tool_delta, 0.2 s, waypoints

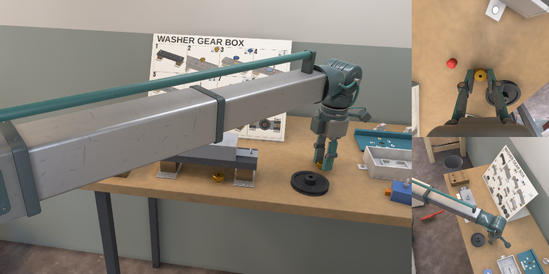R 313 484 785, 0 100 0, 30 0 -95, 27. Camera 507, 1 47 88, 100 -2 0

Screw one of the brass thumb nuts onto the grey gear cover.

R500500495500500500473
